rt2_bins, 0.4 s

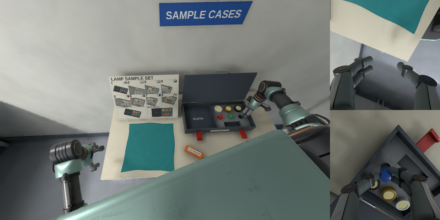R 356 -668 84, 0 1 -100, -47 89 1, 22, tips 0 -20 145, 12 17 146, -12 20 146. L 382 247 126, 15 0 -99, -99 0 -15, 53, tips 0 36 146, 12 -35 146, -12 -35 146. Base. Head -20 57. Camera 117 -26 808, 51 -18 -84, -34 -94 0

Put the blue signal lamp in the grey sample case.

0 128 128 125 128 128 128 242 128 126 129 128 129 129 128 130 129 128 128 128 128 128 128 146 128 128 128 128 128 128 128 128 128 128 128 128 128 128
